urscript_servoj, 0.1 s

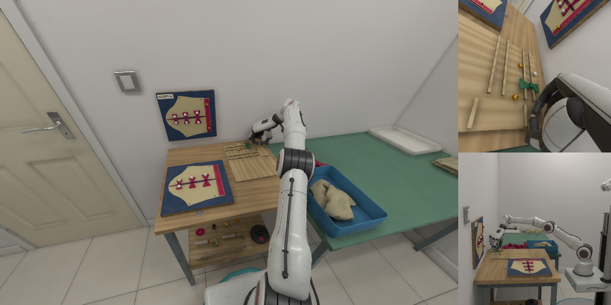R joints 29 54 37 8 97 -124, 778 -246 10, 14 -9 -99, 51 86 0, 0, tips 24 52 154, 27 79 157, 9 62 97, -14 58 87, -31 57 78. Torso joints 271. Base. Head -14 37. Camera 27 135 553, 78 -19 -60, -24 -97 0
servoj([0.5068, 0.9390, 0.6461, 0.1401, 1.6850, -2.1682])
rq_move(255)
set_thumb([0.024, 0.052, 0.154])
set_index([0.027, 0.079, 0.157])
set_middle([0.009, 0.062, 0.097])
set_ring([-0.014, 0.058, 0.087])
set_little([-0.031, 0.057, 0.078])
set_torso([0.271])
set_base([0.000, 0.000, 0.0000])
set_head([-0.2376, 0.6381])

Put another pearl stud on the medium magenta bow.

servoj([0.5069, 0.9390, 0.6472, 0.1406, 1.6841, -2.1685])
set_thumb([0.025, 0.058, 0.152])
set_index([0.027, 0.074, 0.154])
set_middle([0.009, 0.062, 0.096])
set_ring([-0.014, 0.058, 0.086])
set_little([-0.030, 0.057, 0.078])
set_base([0.000, 0.000, 0.0001])
